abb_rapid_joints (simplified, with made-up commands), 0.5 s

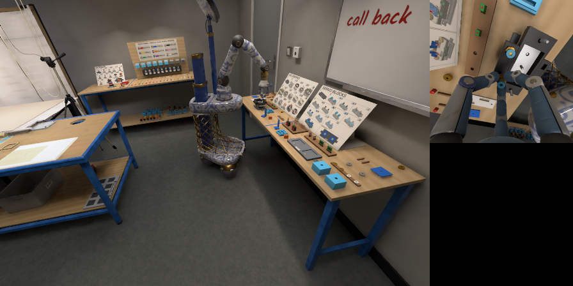R joints 25 22 40 124 -22 42 -164, 420 61 819, -1 -1 -100, -97 -24 1, 12, tips 0 -13 146, 12 6 146, -14 8 146. Torso joints 430. Base. Camera 429 -1674 1392, -25 81 -53, 97 24 -9
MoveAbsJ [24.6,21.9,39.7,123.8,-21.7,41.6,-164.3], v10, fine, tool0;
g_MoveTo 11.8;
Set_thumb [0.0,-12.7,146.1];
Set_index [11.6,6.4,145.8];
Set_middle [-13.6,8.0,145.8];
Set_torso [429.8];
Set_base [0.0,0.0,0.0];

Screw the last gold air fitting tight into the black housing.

MoveAbsJ [24.2,23.4,39.0,123.8,-22.5,39.9,-163.8], v20, fine, tool0;
g_MoveTo 0.0;
Set_thumb [0.0,-5.5,142.4];
Set_index [4.4,2.2,141.8];
Set_middle [-5.3,1.9,141.5];
Set_base [0.1,0.2,0.0];
